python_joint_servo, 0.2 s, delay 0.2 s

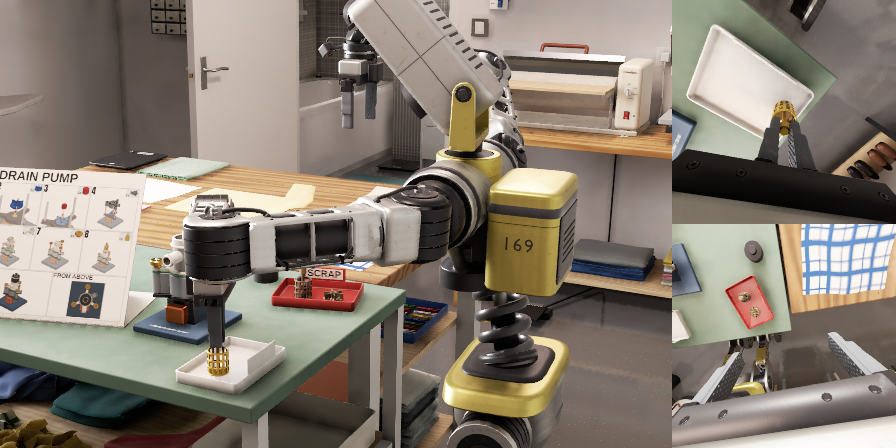R joints 145 62 -112 95 -63 115 -146, 370 -350 359, 0 0 -100, 0 -100 0, 110. L joints 93 54 -99 116 -91 84 -99, 392 207 84, 0 0 -100, -32 95 0, 12. Torso joints 444. Base. Camera -378 1509 704, 38 -88 -27, -92 -40 0
right.servo_j([2.526, 1.090, -1.958, 1.657, -1.096, 2.002, -2.553])
right.gripper.move(0.110)
left.servo_j([1.624, 0.937, -1.723, 2.026, -1.589, 1.463, -1.733])
left.gripper.move(0.012)
torso.move(0.444)
base.move(0.000, 0.000, 0.000)

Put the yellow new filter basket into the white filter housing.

left.servo_j([1.661, 0.941, -1.692, 2.032, -1.544, 1.506, -1.735])
left.gripper.move(0.000)
